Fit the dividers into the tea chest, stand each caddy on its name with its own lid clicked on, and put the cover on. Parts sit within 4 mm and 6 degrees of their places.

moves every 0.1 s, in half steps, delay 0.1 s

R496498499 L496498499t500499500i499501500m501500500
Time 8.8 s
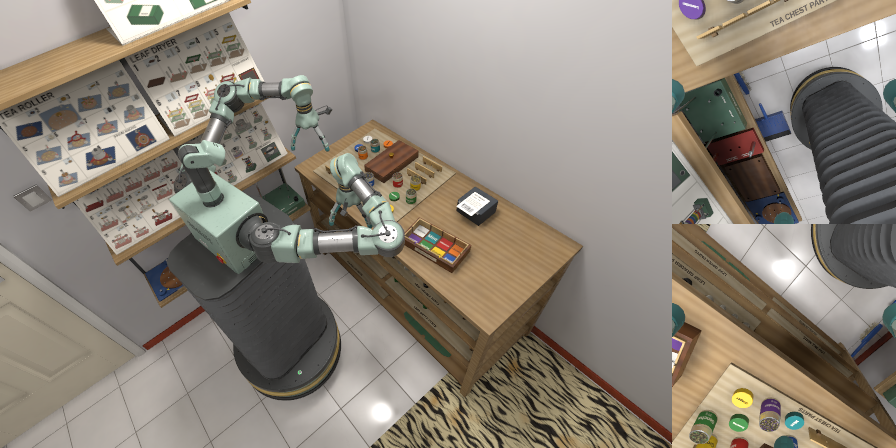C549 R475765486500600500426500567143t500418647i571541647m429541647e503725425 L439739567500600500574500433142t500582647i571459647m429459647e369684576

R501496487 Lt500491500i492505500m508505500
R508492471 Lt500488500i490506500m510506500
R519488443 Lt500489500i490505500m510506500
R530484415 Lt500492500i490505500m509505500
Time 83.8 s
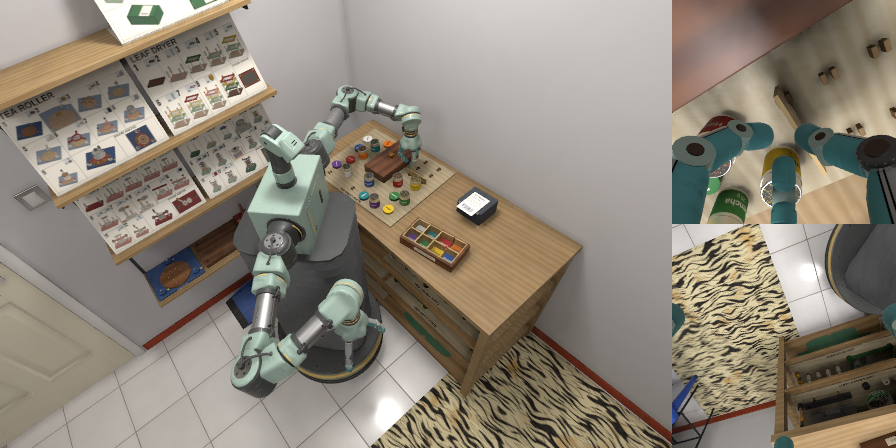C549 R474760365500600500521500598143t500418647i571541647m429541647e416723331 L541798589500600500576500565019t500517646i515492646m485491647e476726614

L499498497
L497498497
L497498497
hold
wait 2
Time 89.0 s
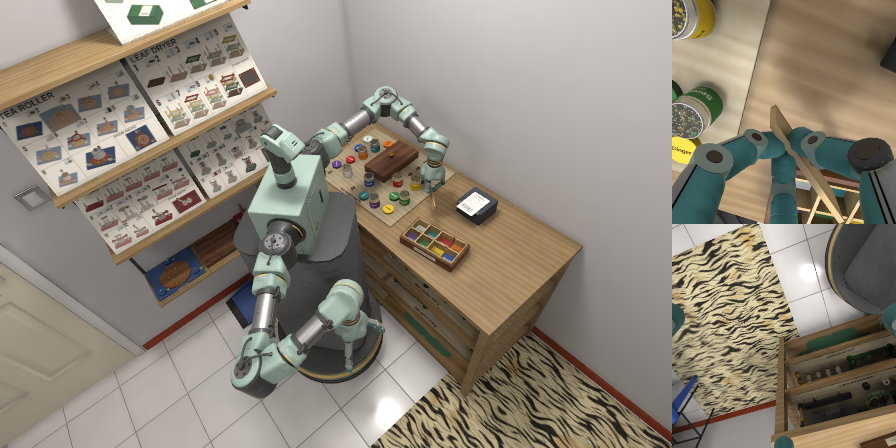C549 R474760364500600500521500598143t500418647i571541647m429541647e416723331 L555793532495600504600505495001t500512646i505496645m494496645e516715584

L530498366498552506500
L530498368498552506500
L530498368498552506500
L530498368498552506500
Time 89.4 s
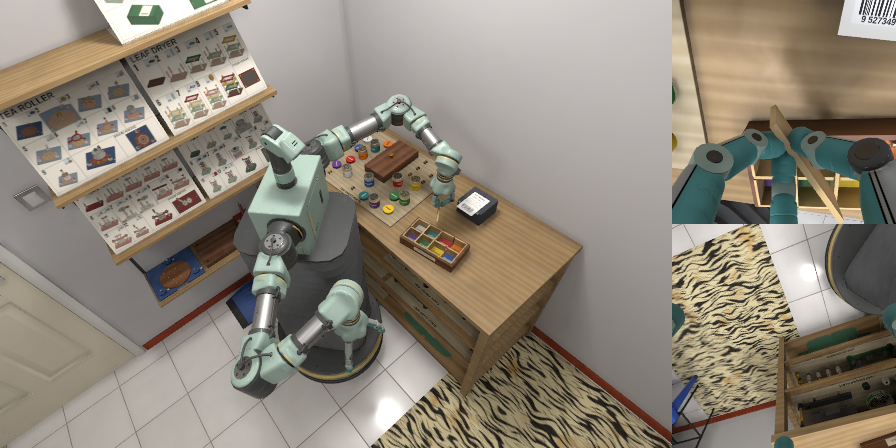C549 R474760364500600500521500598143t500418647i571541647m429541647e416723331 L560793512493600505594509468001t500512646i505496645m494496645e527715566

L532498368498552506500
L531506375498550506500
L526518388496544505500
L517534421497532503500
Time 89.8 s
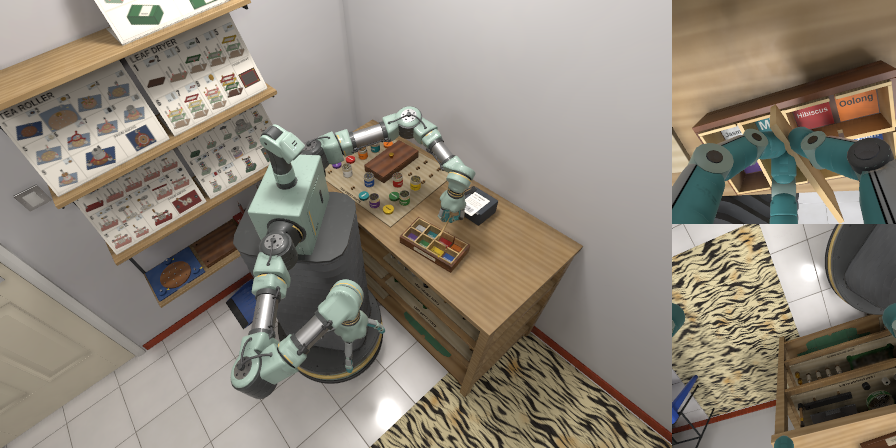C549 R474760364500600500521500598143t500418647i571541647m429541647e416723331 L565793492491599507582511444001t500512646i505496645m494496645e533715545

L509542456
L502536484
hold
hold
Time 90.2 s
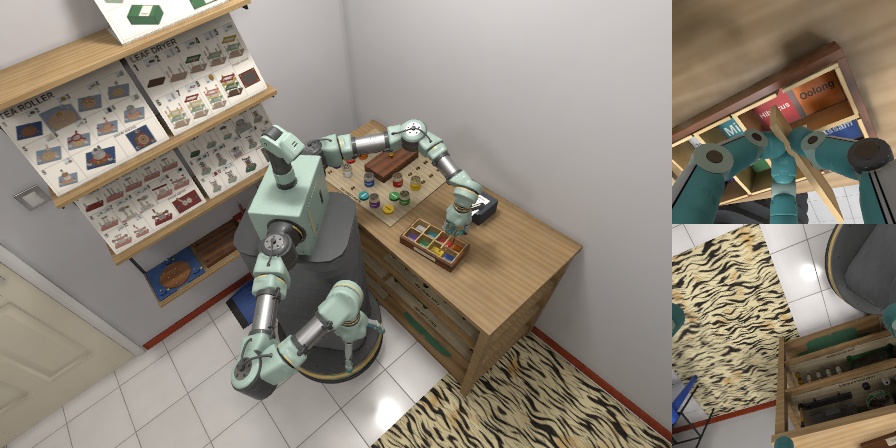C549 R474760364500600500521500598143t500418647i571541647m429541647e416723331 L568798482490599507573512433001t500512646i505496645m494496645e535720534

hold
hold
hold
hold
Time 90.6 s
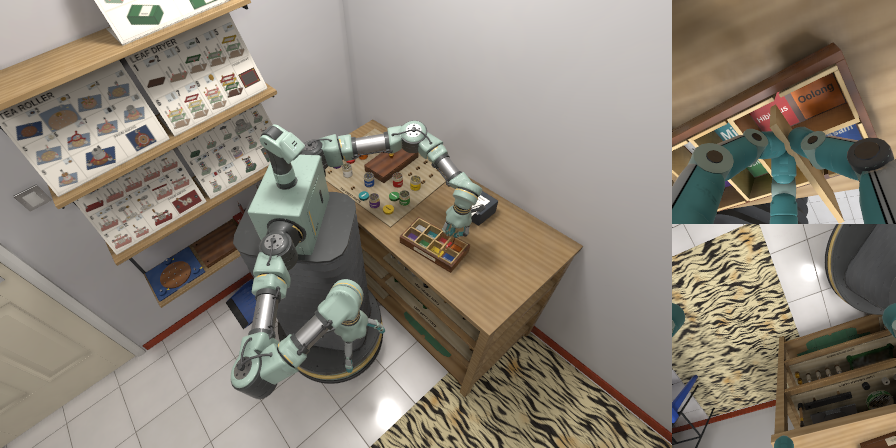C549 R474760364500600500521500598143t500418647i571541647m429541647e416723331 L568800481490599507573512433001t500512646i505496645m494496645e535721534

hold
L498498506
L500496506
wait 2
L499498504
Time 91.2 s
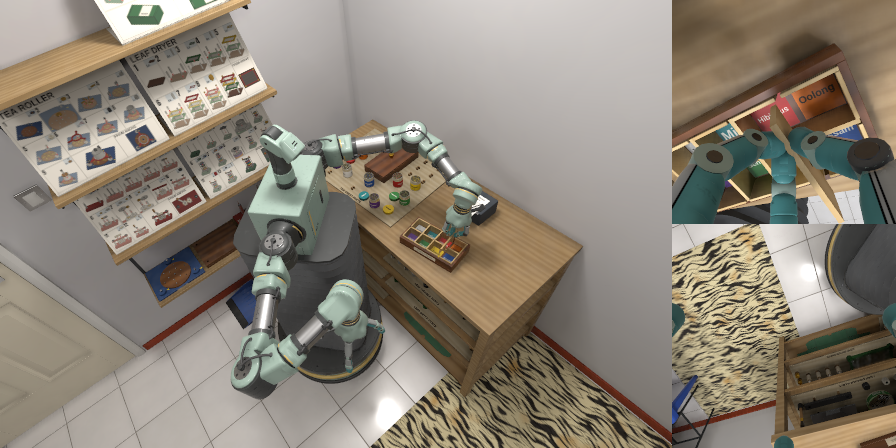C549 R474760364500600500521500598143t500418647i571541647m429541647e416723331 L568800482490599507573512433001t500512646i505496645m494496645e535721534

hold
L497498503
hold
L497502503500502500500
L498512506502504501500
L498520506
L499522504503504499500
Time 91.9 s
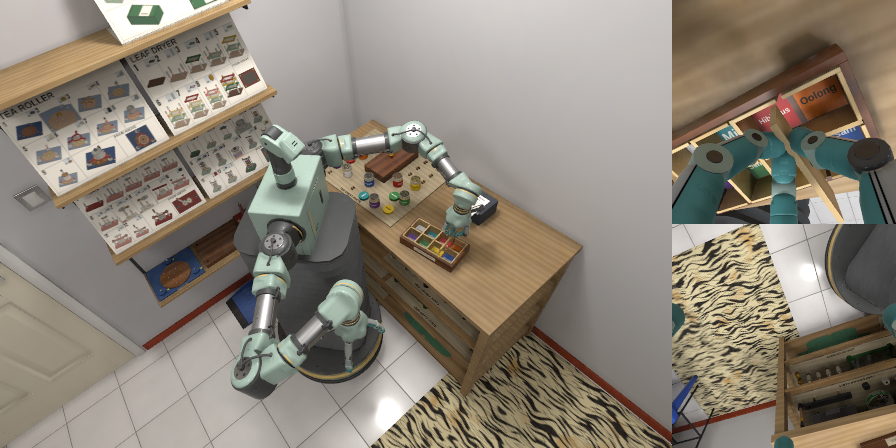C549 R474760364500600500521500598143t500418647i571541647m429541647e416723331 L568801482490599507572512432001t500512646i505496645m494496645e535721534

L499518502
L497512501
L499508502
L500504500
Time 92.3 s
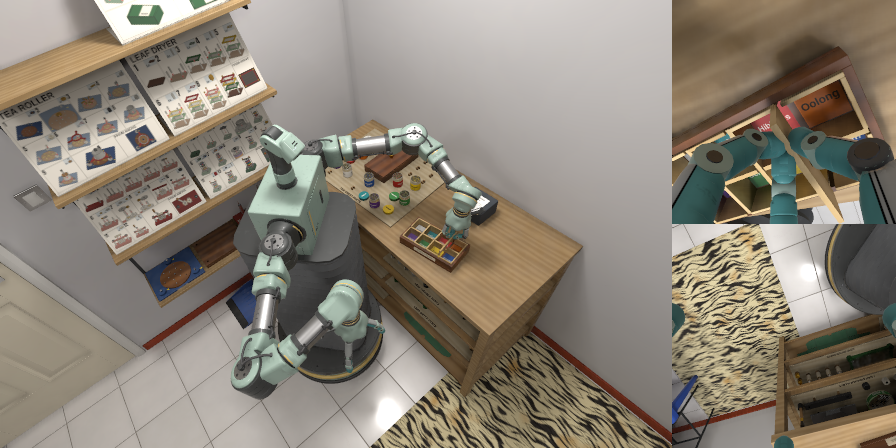C549 R474760364500600500521500598143t500418647i571541647m429541647e416723331 L568804482491599508571512431001t500512646i505496645m494496645e535723533

L503502499
L503502497
L500502500498500495500
L495502502495500485500
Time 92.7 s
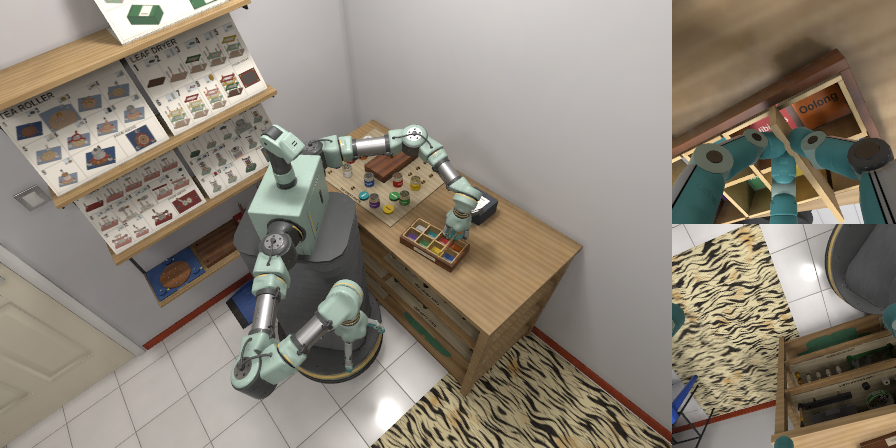C549 R474760364500600500521500598143t500418647i571541647m429541647e416723331 L568805482491599508571513431001t500512646i505496645m494496645e535723532

L489502506490500477500
L486502507489500470500
L484500507487502473500
L488500504
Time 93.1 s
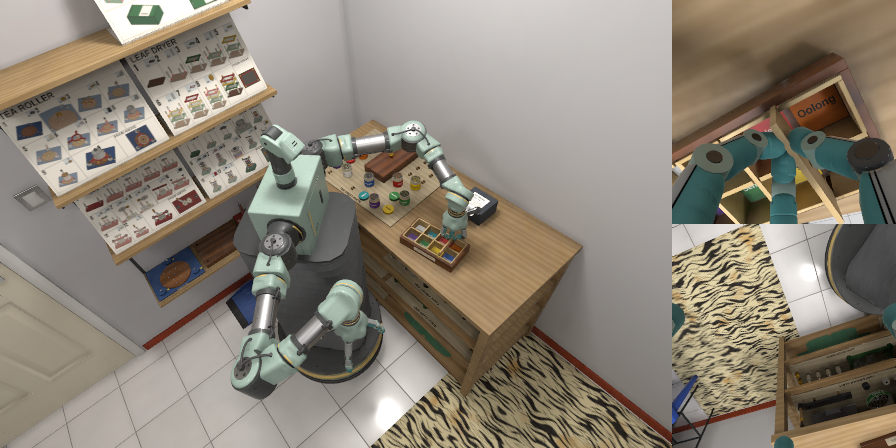C549 R474760364500600500521500598143t500418647i571541647m429541647e416723331 L567805482502600505572502431001t500512646i505496645m494496645e535723538

L489498500
hold
L496504500497500501500
L500512506491500507500
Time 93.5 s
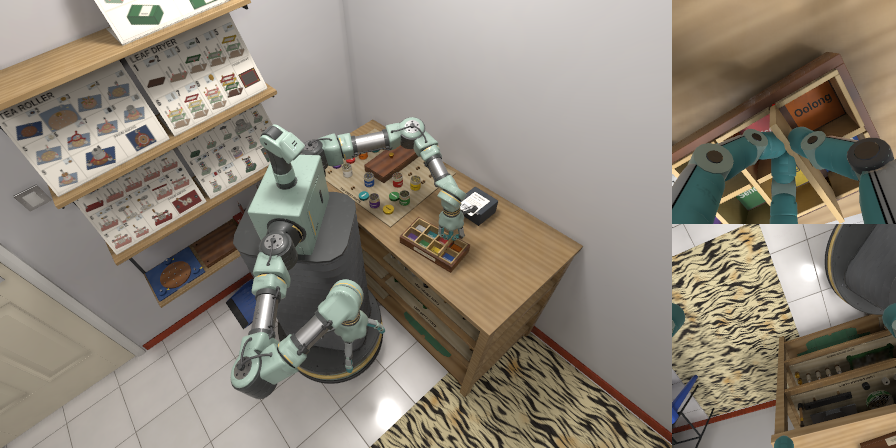C549 R474760364500600500521500598143t500418647i571541647m429541647e416723331 L566805482508600501571495430001t500512646i505496645m494496645e534723542

L503516510487500510500
hold
L500506504
hold
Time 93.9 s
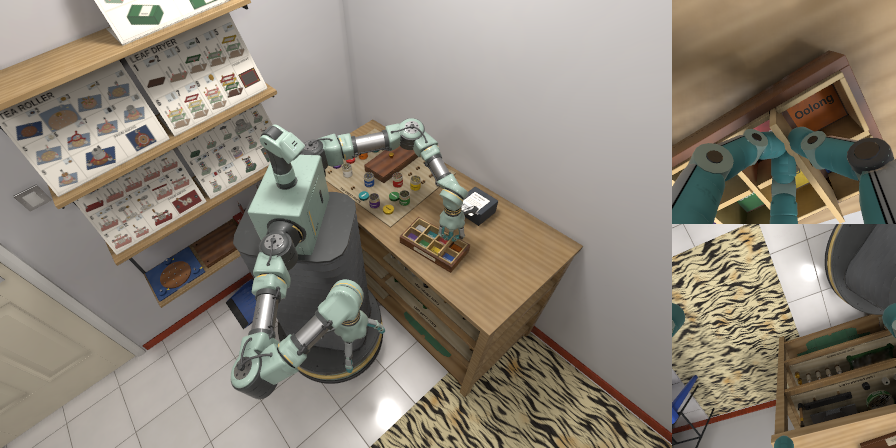C549 R474760364500600500521500598143t500418647i571541647m429541647e416723331 L567808483503600496572495430001t500512646i505496645m494496645e534726545

hold
hold
hold
L499506504
L499514504
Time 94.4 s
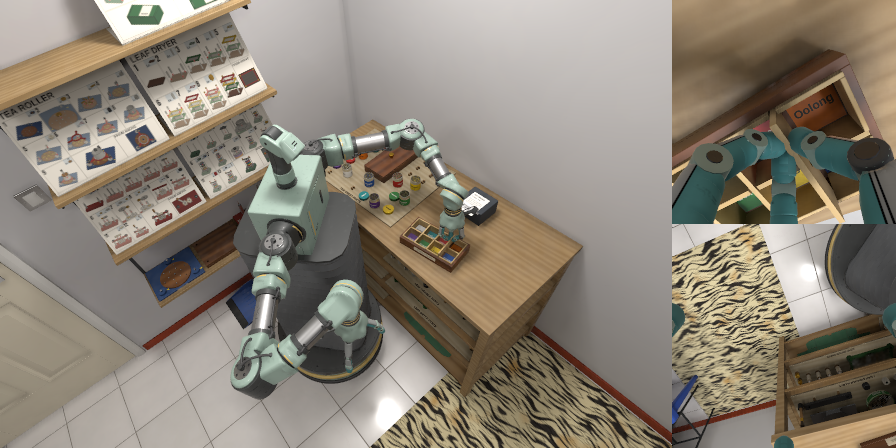C549 R474760364500600500521500598143t500418647i571541647m429541647e416723331 L567808482503600496572495430001t500512646i505496645m494496645e534726545

L499520504
L497518503498500499500
hold
hold
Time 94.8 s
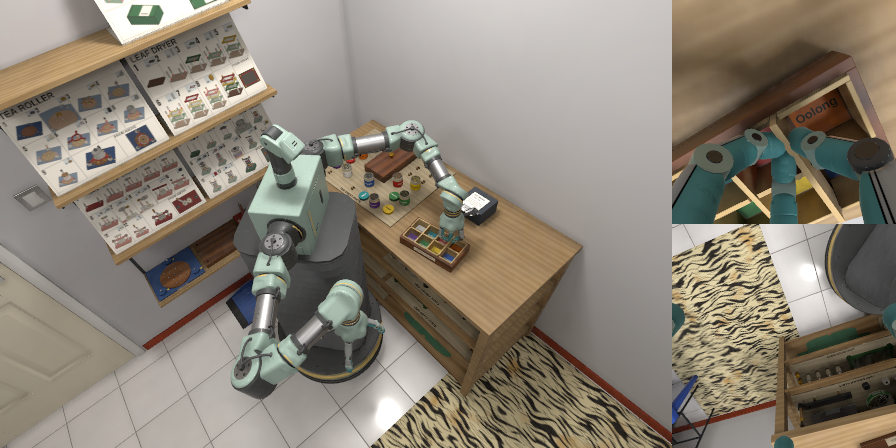C549 R474760364500600500521500598143t500418647i571541647m429541647e416723331 L567811483503600496572495430001t500512646i505496645m494496645e534728544

hold
L499500502
hold
hold
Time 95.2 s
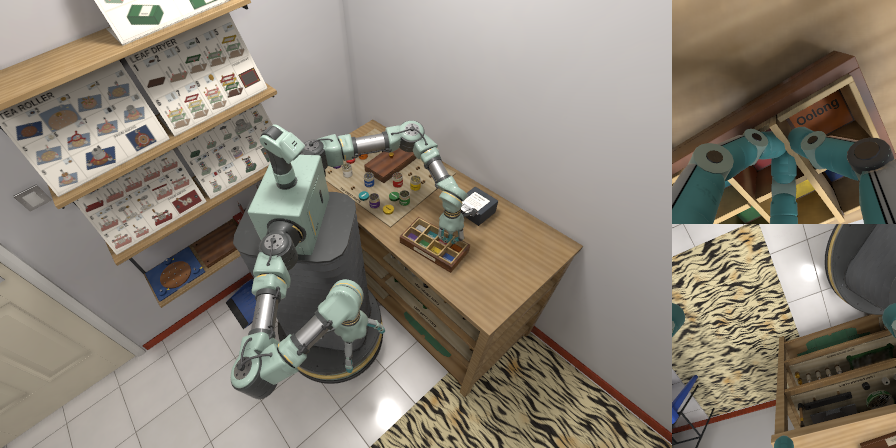C549 R474760364500600500521500598143t500418647i571541647m429541647e416723331 L567811483503600495572494430001t500512646i505496645m494496645e534729545

Lt500489495i487508492m513507492
Lt500496498i496503497m504503497
Lt500501500i501500500m499500500
Lt500502500i502499500m498499500
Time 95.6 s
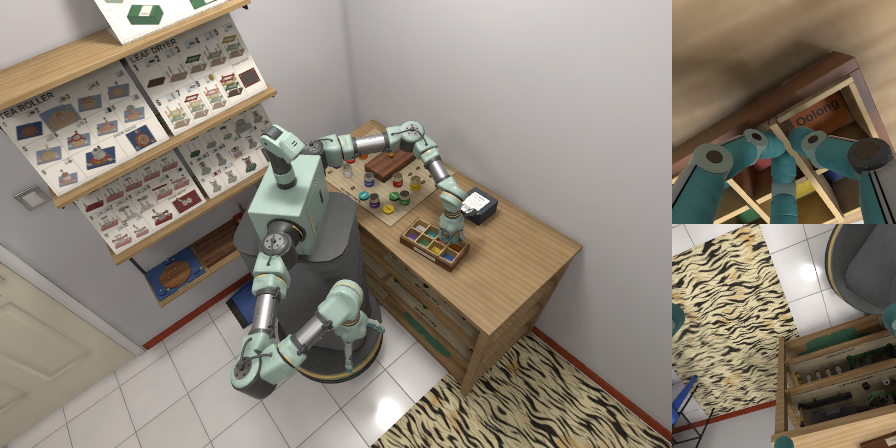C549 R474760364500600500521500598143t500418647i571541647m429541647e416723331 L567812483503600495572494430002t500513646i505496646m493496645e534729545

Lt500503500i503498500m497499500
Lt500503500i504498500m497498500
Lt500504500i509496501m495497501
Lt500502500i511495502m495497501
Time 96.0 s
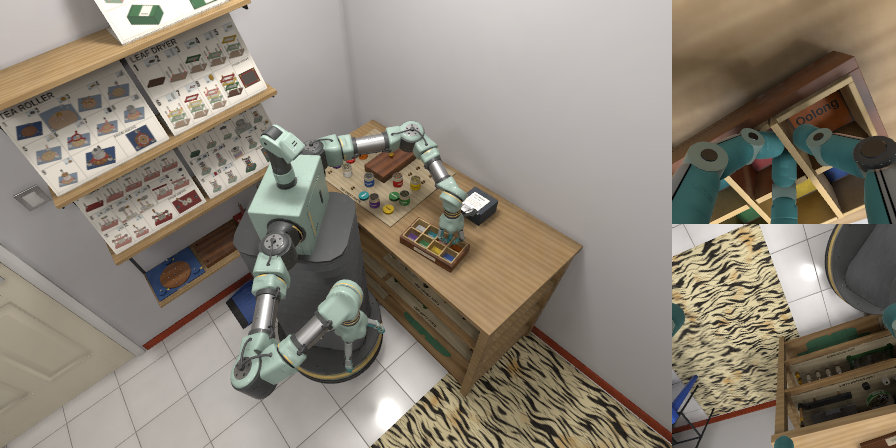C549 R474760364500600500521500598143t500418647i571541647m429541647e416723331 L567812483503600495572494430010t500517647i507495644m489494646e534729545

Lt500500499i513495503
L499498504t500499500i512495503
Li511496503m499499500
L498498506i510496502
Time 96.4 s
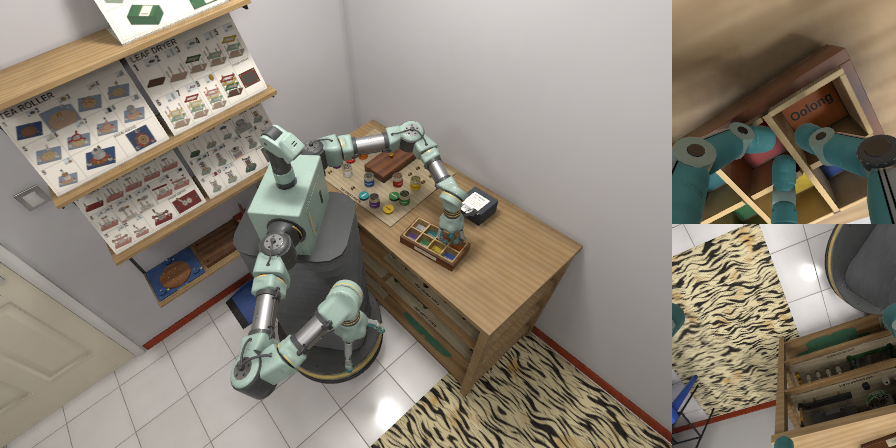C549 R474760364500600500521500598143t500418647i571541647m429541647e416723331 L567811482503600495572494430018t500518646i514491645m486492647e534729545

L497494507i508497502
L497474507i507498502m499500500
L496452511
L488440536499494502500i503499502
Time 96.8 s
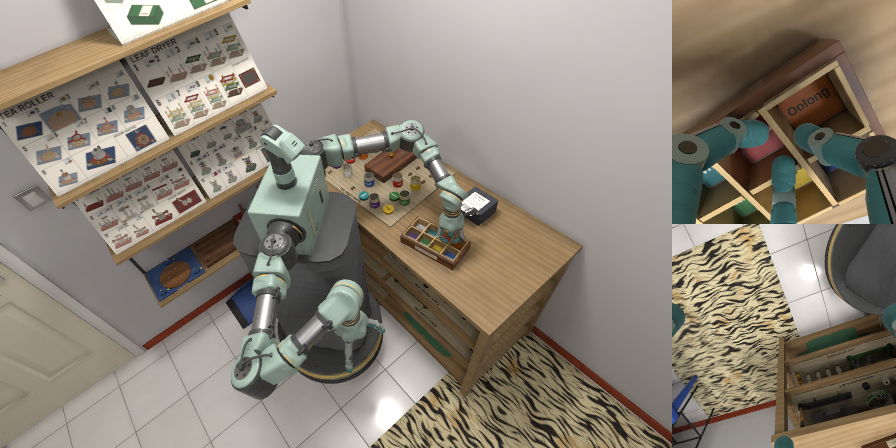C549 R474760364500600500521500598143t500418647i571541647m429541647e416723331 L567810483503600495572494431022t500517647i520489647m485491646e534728545

L479442569499488502500i497501500e485458563
L468458606499482502500i494502499e471462598
L463474630499478502500i494502499e463476612
L458488641501476503500i496502499
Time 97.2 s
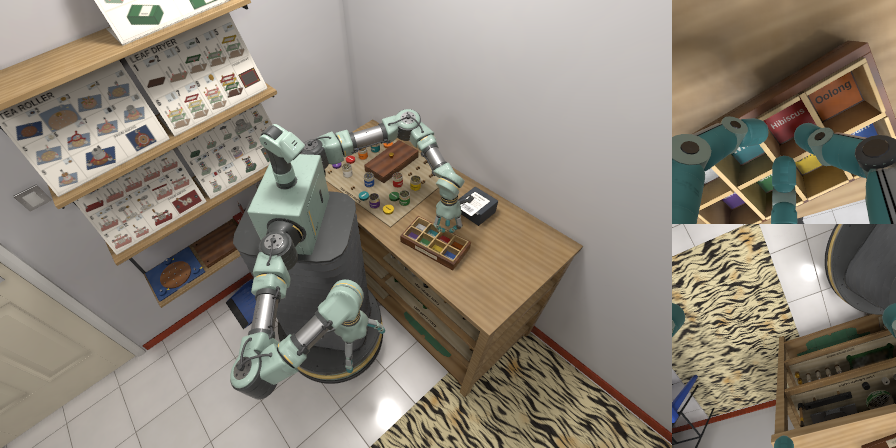C549 R474760364500600500521500598143t500418647i571541647m429541647e416722331 L564802493503600495576494435021t500517647i518490647m485491646e532722554

L457492644501476503500
L456496646501476503500
L456496646501476503500
L458496647501474503500
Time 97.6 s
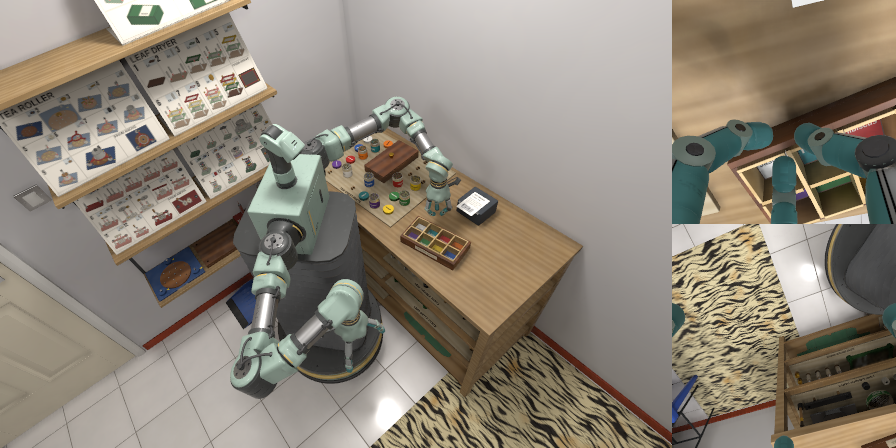C549 R474760364500600500521500598143t500418647i571541647m429541647e416723331 L558801515503600496583495445019t500517647i516491647m485491646e524720573

L456496646501474503500
L458496647501474503500
L456496646501476503500
L456498646501476503500
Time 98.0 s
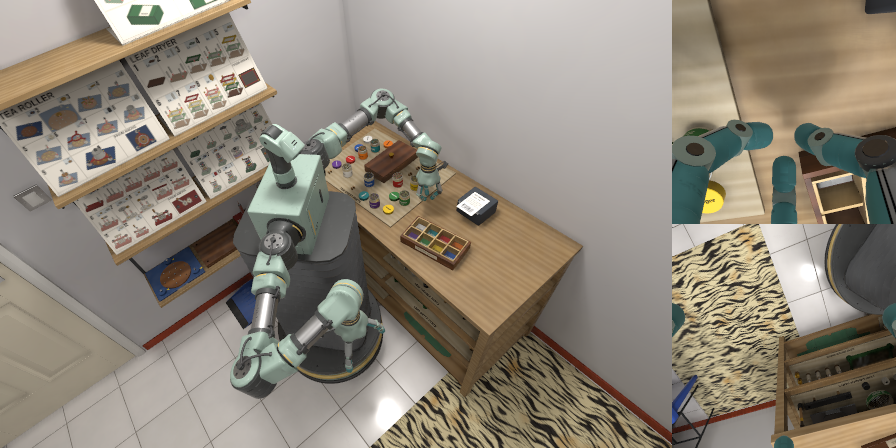C549 R474760364500600500521500598143t500418647i571541647m429541647e416723331 L551801537502600496590497457019t500517647i516491647m485491646e511720590

L456498646501476503500
L458496647502474501500
L458496647502474501500
L457496644502474501500
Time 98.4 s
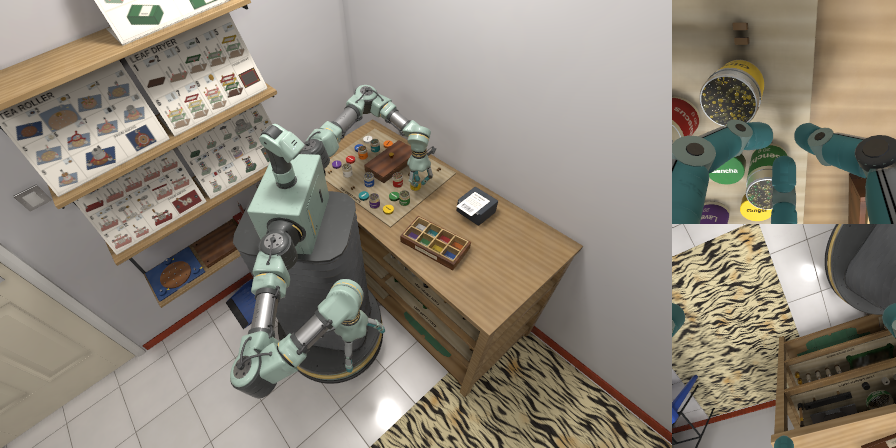C549 R474760365500600500521500598143t500418647i571541647m429541647e416723331 L545801559502600497595498469019t500517647i516491647m485491646e495722604

L457496644502476501500
L457496644501476503500
L456496646501476503500
L456496646501474503500
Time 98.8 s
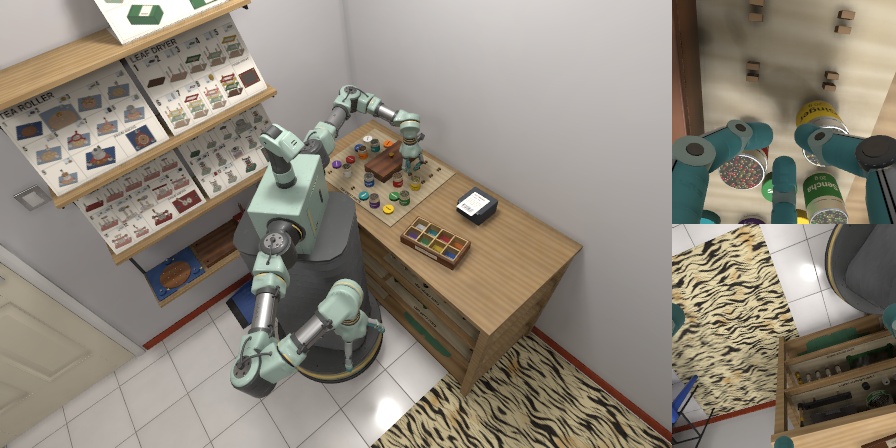C549 R474760365500600500521500598143t500418647i571541647m429541647e416723331 L539800581501600498598498481019t500517647i516491647m485491646e479725613

L456496646502474501500
L457496644502474501500e426522518
L457496644502476501500e436524513
L457496644502476501500e446522511
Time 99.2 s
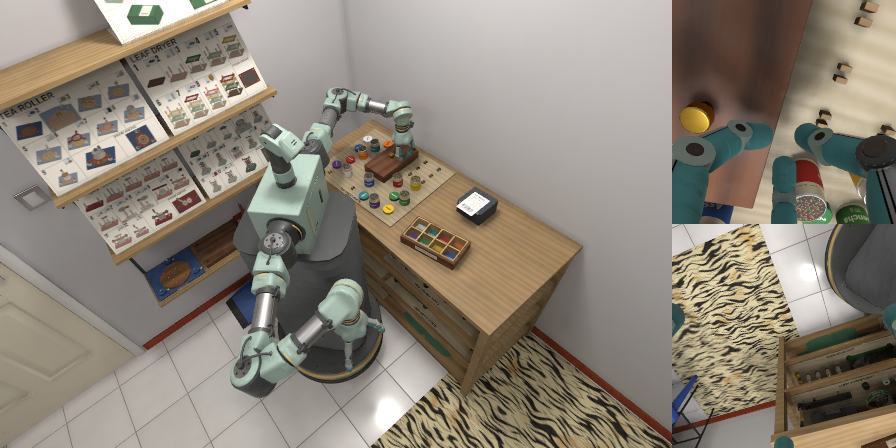C549 R474760365500600500521500598143t500418647i571541647m429541647e416723331 L533800603501600498600499495019t500517647i516491647m485491646e465728617

L457496644502476501500e454520507
L456496646502474501500
L457496644502474501500
L458496641502476501500
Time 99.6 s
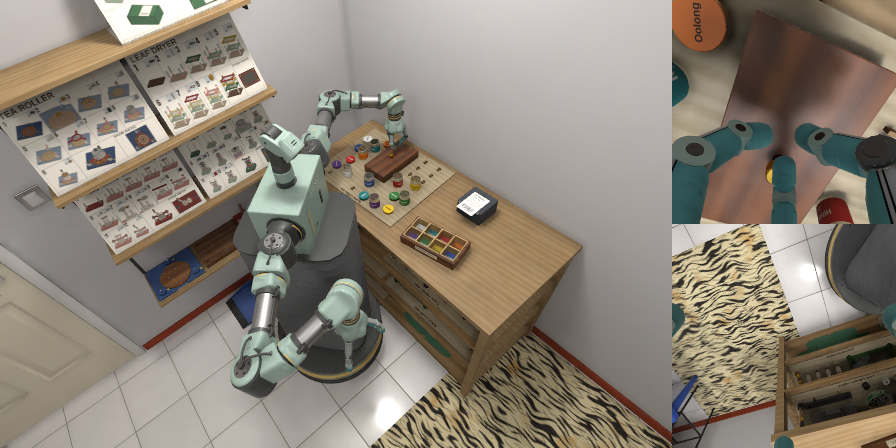C549 R474760365500600500521500598143t500418647i571541647m429541647e416723331 L527800625501600498600500508019t500517647i516491647m485491646e457732619

L460496632504478501500
L466496611504482501500
L473494584504486501500
L484494552502490501500
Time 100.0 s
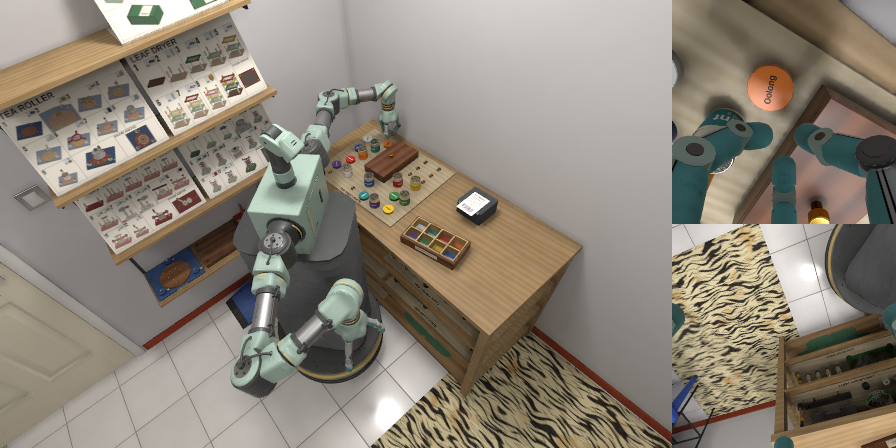C549 R474760365500600500521500598143t500418647i571541647m429541647e416723331 L521800645500600499598500519019t500517647i516491647m485491646e456731619

L490496526
hold
hold
hold
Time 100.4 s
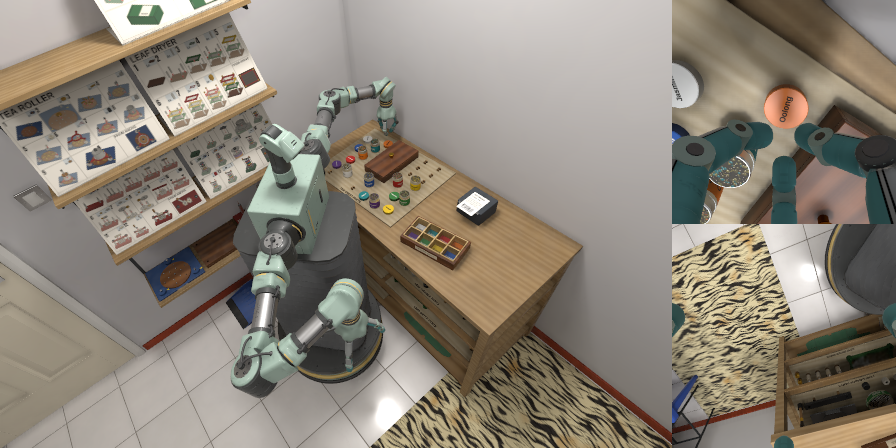C549 R474760365500600500521500598143t500418647i571541647m429541647e416723331 L520800650500600500597500522019t500517647i516491647m485491646e457731619

hold
hold
hold
L498496495
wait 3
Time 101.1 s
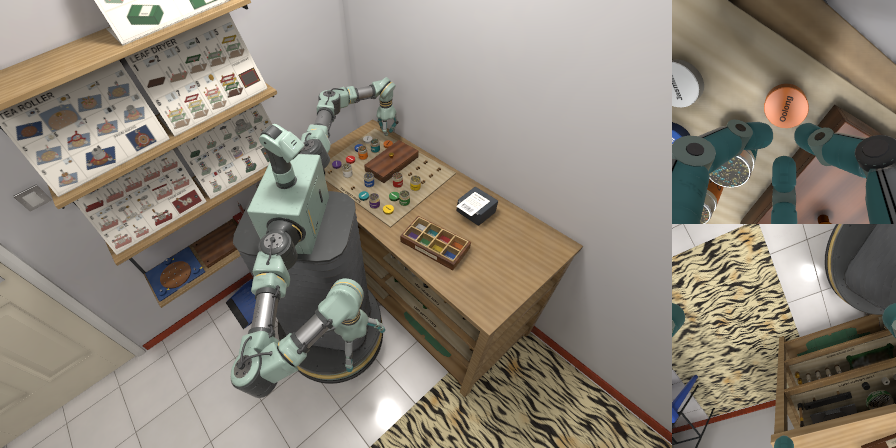C549 R474760365500600500521500598143t500418647i571541647m429541647e416723331 L519800649500600500597500522019t500517647i516491647m485491646e457731619

hold
L498500499t500508500i506496500m493496500
L498506499t500516500i513492500m486492500
L498512499t500519500i516490500m484490500
L499516497t500513500i512493500m488493500
L499522497
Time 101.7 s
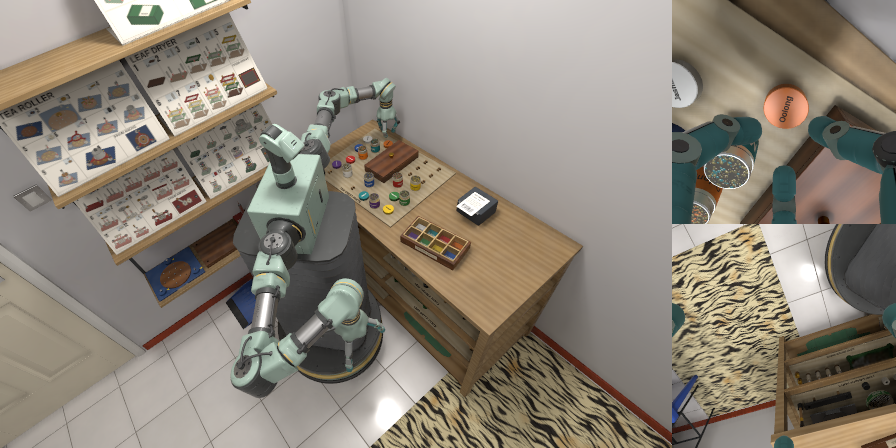C549 R474760365500600500521500598143t500418647i571541647m429541647e416723331 L519801649500600500597500522045t500532647i526485647m474485647e457731619

L499528497501500498500
L498536499
L498542499
L498546499
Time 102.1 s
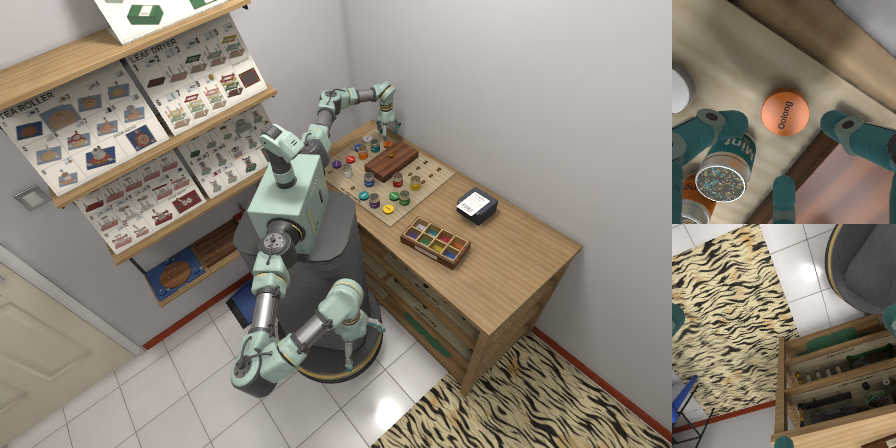C549 R474760365500600500521500598143t500418647i571541647m429541647e416723331 L520805649500600500597500522059t500538647i532481647m468481646e458731619

L498546499
L498542499
L498540499
L498536499
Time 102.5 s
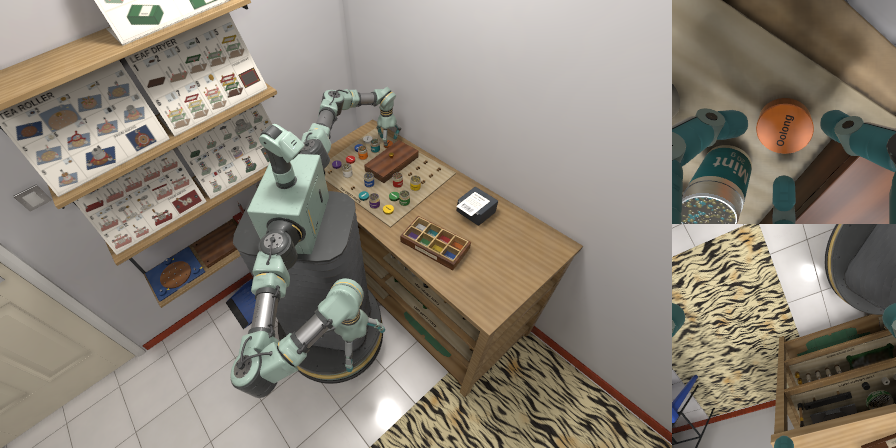C549 R474760365500600500521500598143t500418647i571541647m429541647e416723331 L520812649500600500597500522059t500538647i532481647m468481646e460731619

L498532499
L498520499
L498510499
hold
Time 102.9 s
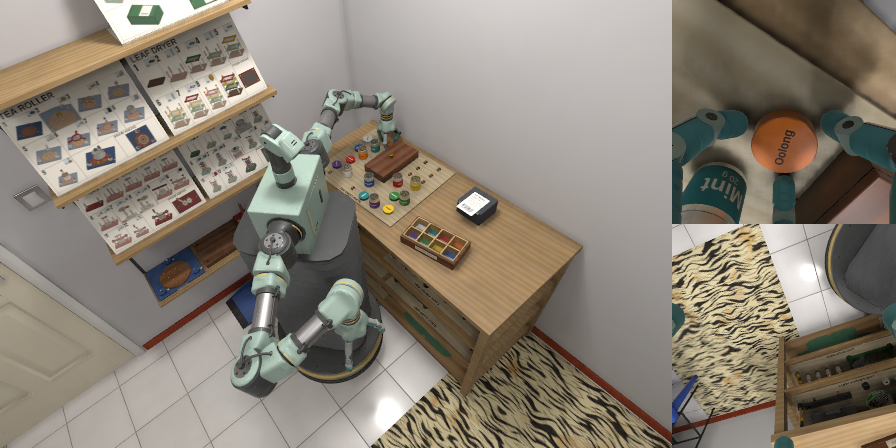C549 R474760365500600500521500598143t500418647i571541647m429541647e416723331 L520818649500600500597500522059t500538647i532481647m468481646e463731618

hold
hold
Lt500495500i496502500m503502500
Li496503500m504502500
Lt500495500i496503500m504502500
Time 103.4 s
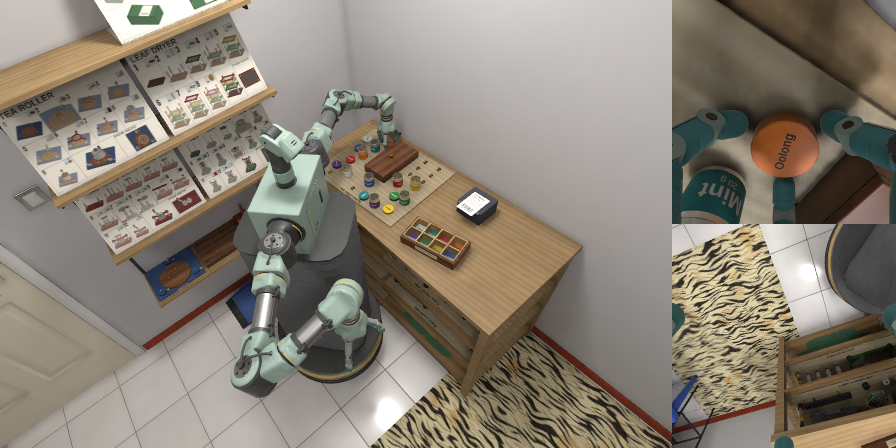C549 R474760365500600500521500598143t500418647i571541647m429541647e416723331 L520819649500600500597500522058t500537647i532482647m468482646e463731618

Lt500495500i496503500m504502500
Lt500495500i495502500m504502500
Lt500495500i495502500m504502500
Lt500495498i494503498m506504498
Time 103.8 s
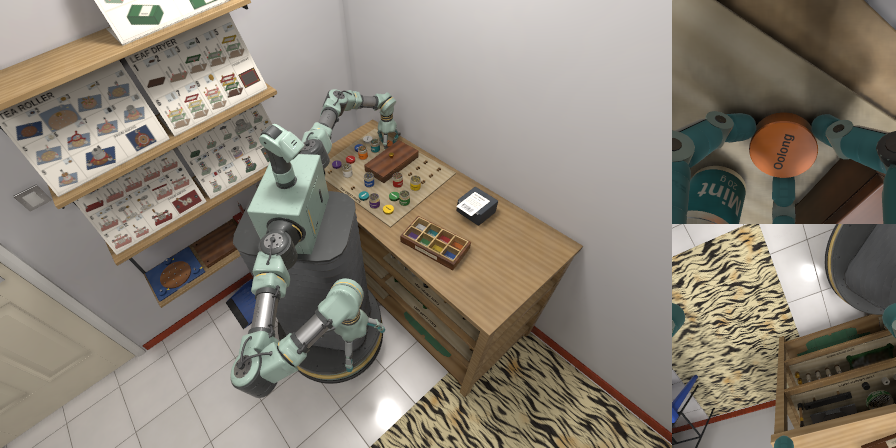C549 R474760365500600500521500598143t500418647i571541647m429541647e416723331 L520818649500600500597500522046t500530647i527485647m472484647e463731618

Lt500484494i481511491m519512492
Lt500475488i470518482m531518482
Lt500472486i467520479m534520479
L498494499i468519480
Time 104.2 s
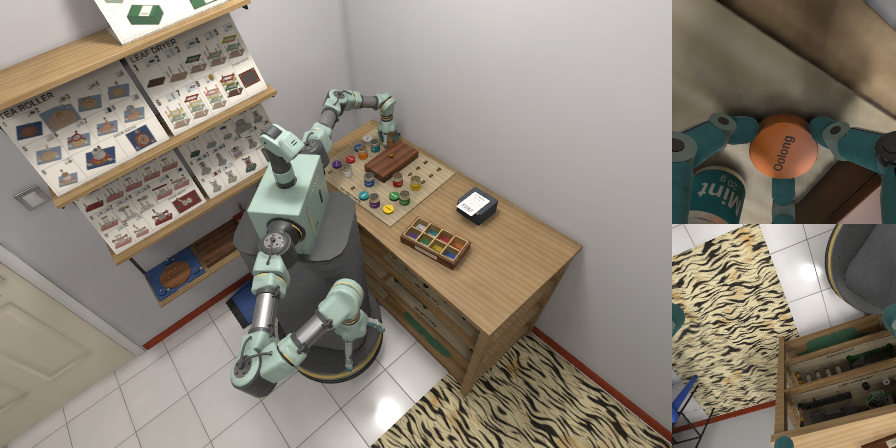C549 R474760365500600500521500598143t500418647i571541647m429541647e416723331 L520819649500600500597500522042t500528646i525486646m474484646e463731618

L498474499t500474487m532520480
L496450499m532521480
L490418498
L475396497500502500500
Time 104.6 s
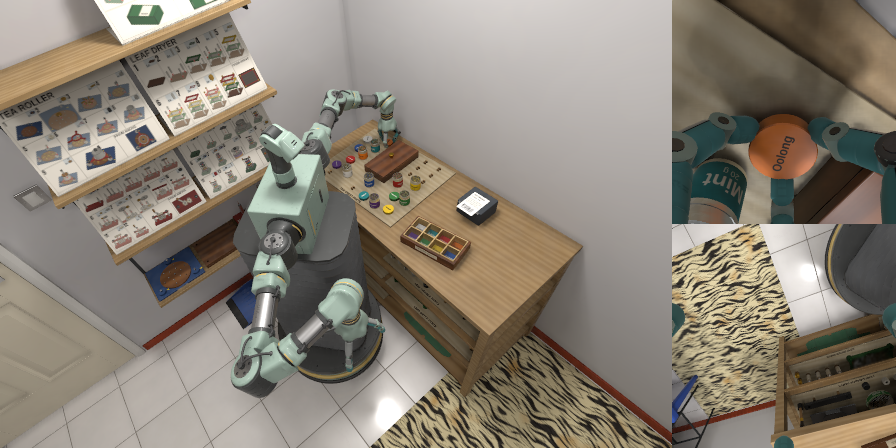C549 R474760365500600500521500598143t500418647i571541647m429541647e416723331 L520815649500600500597500522042t500528646i525486646m475484646e462731618

L454396492500506500500
L429412489500508500500
L413440486500510500500
L406466486500510500500
